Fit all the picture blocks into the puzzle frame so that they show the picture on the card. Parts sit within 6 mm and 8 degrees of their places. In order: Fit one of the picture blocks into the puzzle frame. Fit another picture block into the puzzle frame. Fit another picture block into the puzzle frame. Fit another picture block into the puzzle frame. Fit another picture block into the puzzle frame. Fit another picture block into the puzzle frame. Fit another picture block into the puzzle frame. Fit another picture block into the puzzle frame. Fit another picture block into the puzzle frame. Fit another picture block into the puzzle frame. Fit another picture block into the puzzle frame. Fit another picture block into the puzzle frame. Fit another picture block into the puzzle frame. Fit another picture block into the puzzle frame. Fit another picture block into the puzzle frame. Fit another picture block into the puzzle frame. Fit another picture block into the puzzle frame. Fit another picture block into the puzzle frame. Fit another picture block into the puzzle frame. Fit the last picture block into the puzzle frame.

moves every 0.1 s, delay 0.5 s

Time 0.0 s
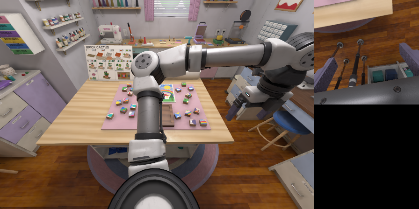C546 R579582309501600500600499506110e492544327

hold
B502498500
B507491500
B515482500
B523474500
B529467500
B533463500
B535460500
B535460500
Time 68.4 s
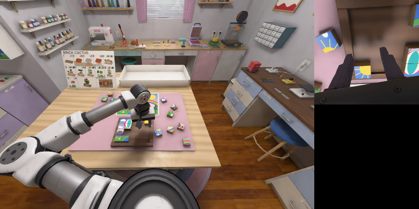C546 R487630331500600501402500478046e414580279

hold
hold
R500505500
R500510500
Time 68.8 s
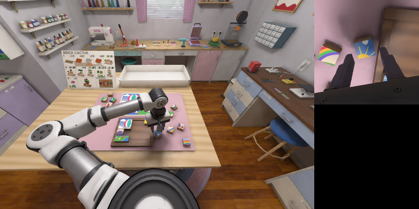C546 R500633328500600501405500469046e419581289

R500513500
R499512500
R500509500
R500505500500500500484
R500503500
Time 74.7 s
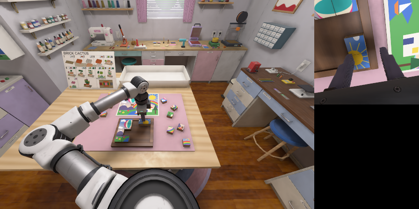C546 R481631355500600501492499600046e421580293

R536506550501487500500
R527507538501490500500
R517507525501493500500
R507505512
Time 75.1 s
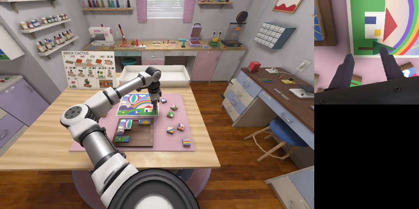C546 R499631380501600500470501595046e439580313

hold
hold
R499500500
hold
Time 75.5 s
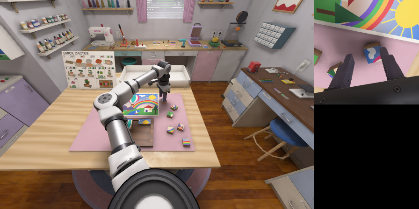C546 R510633395501600500457501590046e455580324

R500503500
R500508500
R500513500
R500515500
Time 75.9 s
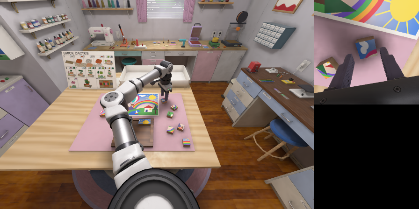C546 R511634397501600501456500590046e456580325

R500513500
R500508500
R500504500500500500484
R500502500
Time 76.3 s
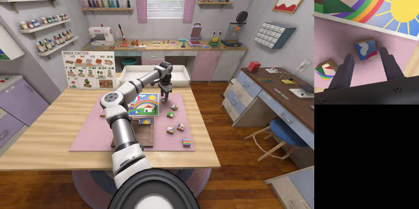C546 R511637397501600501456500590046e456582325

R500502500
hold
hold
hold
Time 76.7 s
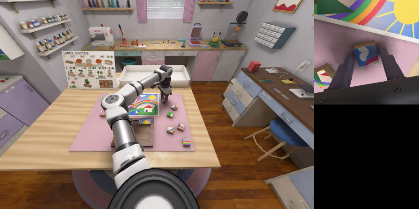C546 R511641397501600501456500590046e456584325

R500501500500500500495
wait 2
R499492499500498500500
R497483498500496500500
R495474495500492500500
R491473491500486500500
R484478483500473500500
R477485474500461500500
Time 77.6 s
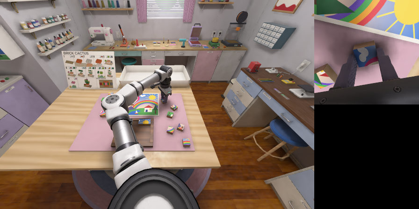C546 R511641397501600500455500590035e456583325

R472491469500454500500
R470495467500450500500
R470499466499448499500
R470500466499448499500e467504470
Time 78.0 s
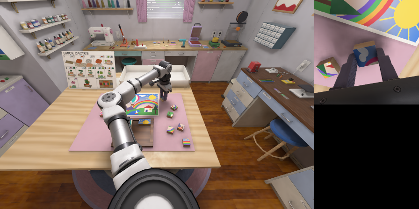C546 R509631394501600501442500582035e451578322

R469500466499448500500
R469500466500448500500
R469501465500448500500
R470500466499449500500
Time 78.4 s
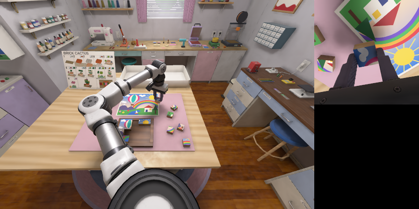C546 R497628382500600502405500530035e437577311

R470500466499449500500
R470502466499449500500
R471504467499450500500
R474506471499454500500
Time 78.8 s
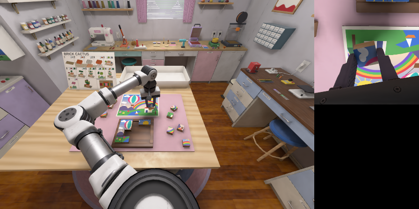C546 R485629368501600502408501460035e424579297

R480508478499466500500
R487508486500478500500
R494505493500489500500
hold
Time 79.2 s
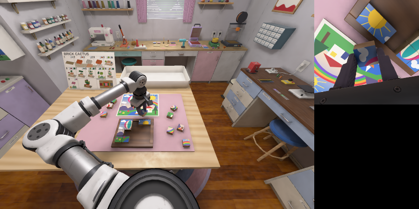C546 R473630354500600501457501410035e415579282

hold
hold
R500501500
R500503500
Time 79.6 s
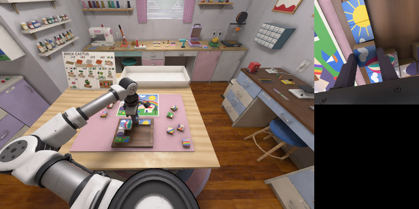C546 R465633346500600501500501400035e412580273

R500505500
R500506500
R501507500
R501507500
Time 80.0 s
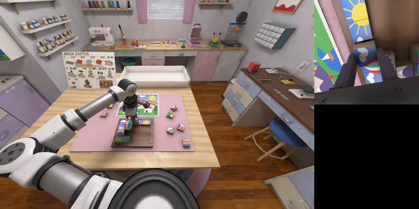C546 R465633346500600500500500400035e412580273

R500506500
R500505501
R500506501
R500506501
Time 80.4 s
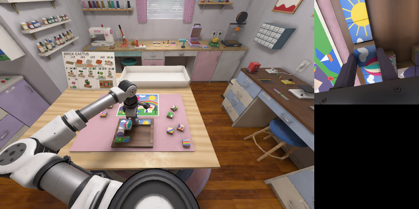C546 R465635346500600500500500400035e412581273

R500506501
R500505501
R500504501
R500503501500500500511
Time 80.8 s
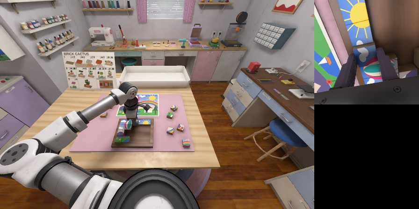C546 R466638346500600500500500400035e412582274

hold
hold
hold
R500500500
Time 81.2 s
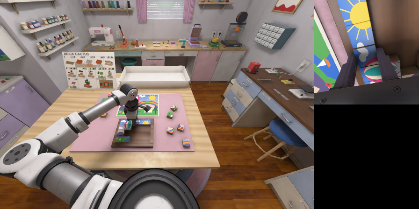C546 R465640347500600500500500400035e412583274

hold
hold
hold
R501492500
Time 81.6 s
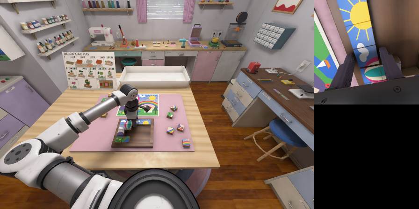C546 R465640347500600500500500400046e412583274

R503485501500501500500
R509482503500502500500
R516485505500504500500
R532489509500506500500
R546494513500509500500
R556497517500511500500
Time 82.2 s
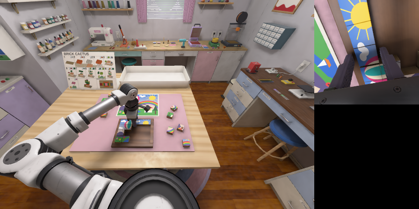C546 R466637347500600500499500400046e412582274

R560499518500512500500e529502550
R562501518500512500500e533503549
R561502518500512499500
R558504518500512500500
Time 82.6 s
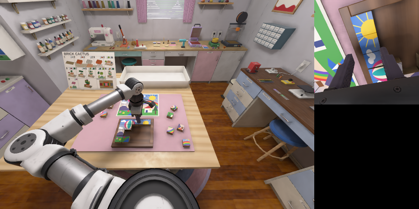C546 R478633350500600500491500400046e416579284

R554505516500511500500
R541507512501508500500
R526506508501505499500
R511504504
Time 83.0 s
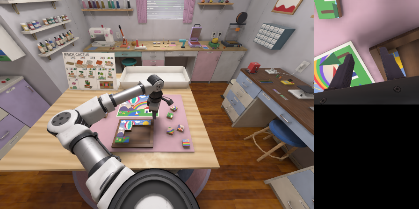C546 R502634357500600500475500403046e429580304

R504502501500501499500
hold
hold
hold
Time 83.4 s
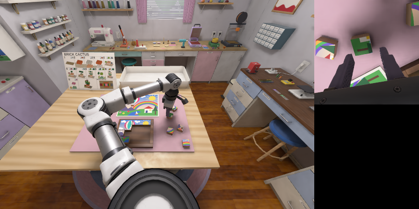C546 R519636363500600500463500407046e442580316

R499505500e500507501
R499511500
R499515500
R500513500
R500510499
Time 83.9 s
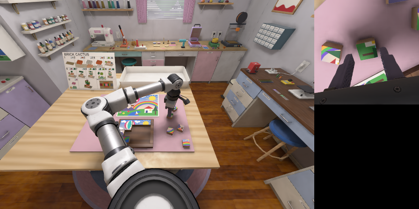C546 R520636363501600500463501407046e443581316

R500506500500500500484
R500504500
hold
hold
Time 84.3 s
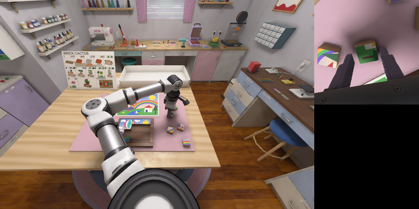C546 R520639363501600500463500407046e442582316

hold
hold
R500500500500500500495
hold
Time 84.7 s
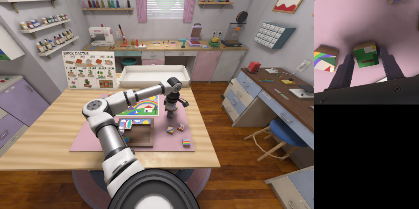C546 R520641363501600500463500407035e442583316

hold
R499491499500502500500
R498482498500505500500
R496475495500509500500
R493475492500515500500
R487479485500527500500
R482485478500539500500
R478491473500548500500
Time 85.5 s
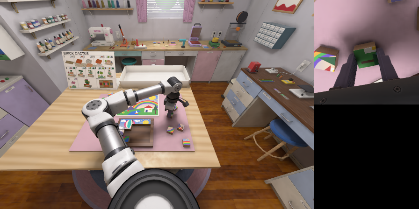C546 R520638362501600500460500408035e442582316

R476495471499552500500e476504476
R476499471499553500500e475509474
R476500471499553500500e478509474
R476500471500553500500
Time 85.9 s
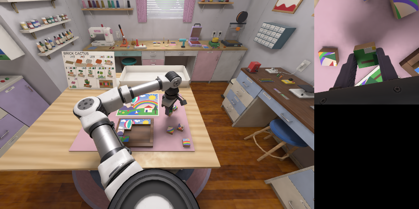C546 R515630357501600501431501428035e437577311

R476501471500554500500
R476499471500554500500
R476500471500553500500
R476501471500553500500
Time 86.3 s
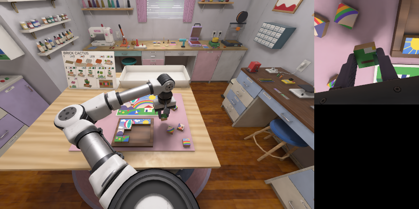C546 R506628345501600500400501492035e427580301

R476502471500553501500e482493462
R477504472499551501500e483492462
R479506474499547501500
R484508481499535500500
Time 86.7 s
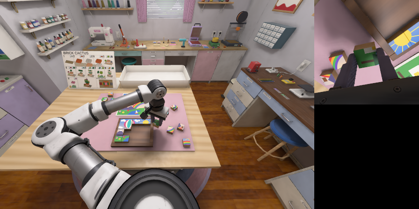C546 R496628333501600501421500562035e418581288

R490507488500523500500
R495504495500511500500
R499502498
hold
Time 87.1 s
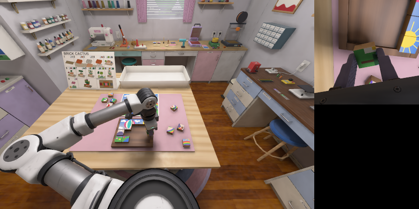C546 R486630322500600501479500598035e411581273

R500500500
hold
hold
R500505500
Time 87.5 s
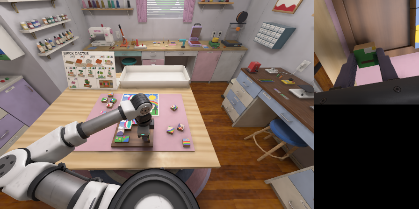C546 R484632319500600501501499600035e410583267

R500511500
R500514500
R500514500e499511499
R501511499
R502508498
R501503499
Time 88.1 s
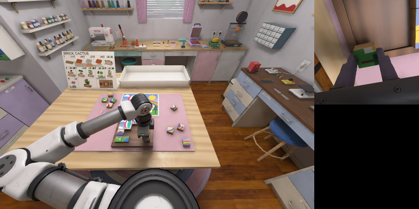C546 R484634319500600501500499600035e410584267

R501504499500500500511
hold
hold
R501500500
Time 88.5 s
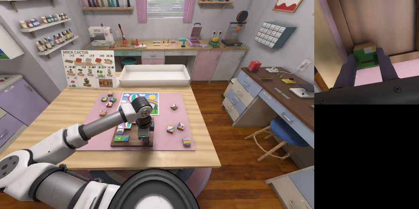C546 R484636319500600501500499600035e410584267

hold
hold
hold
hold
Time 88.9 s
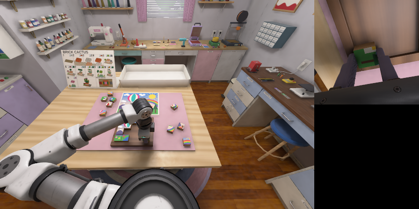C546 R484637319500600501500499600036e410585267

R501492500
R503485501500501500500
R508481503500503500500
R515484506500504500500
R529489512500507500500
R542494517500511500500
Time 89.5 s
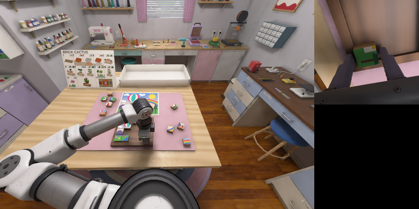C546 R484636319500600501500499600046e410584267

R551497521500514500500
R555500523500514499500
R556501523500514499500e541501559
R556502523500514500500
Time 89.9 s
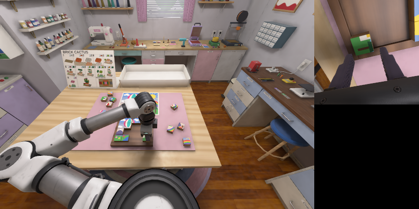C546 R490630321500600501506499600046e413580276

R554504522500514500500
R549506520500513499500
R537506515500510499500
R523506509501506499500
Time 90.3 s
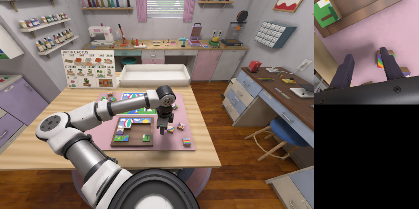C546 R512629330501600500525500597046e427579301

R511504504501503500500
hold
hold
hold
